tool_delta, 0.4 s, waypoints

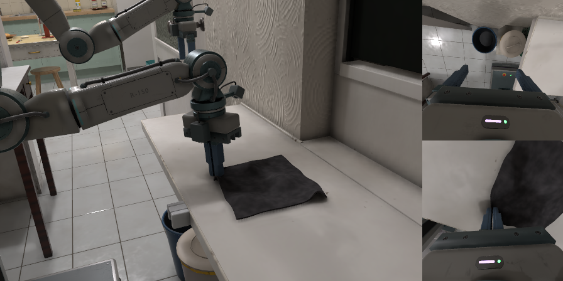R -10 360 702, 6 100 -4, 79 -7 -61, 3. L -93 233 1273, 0 100 0, 32 0 -95, 110. Camera 1185, -2 39 92, 100 6 0

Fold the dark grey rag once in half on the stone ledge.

R500505496500500503502 L500501500500500500500
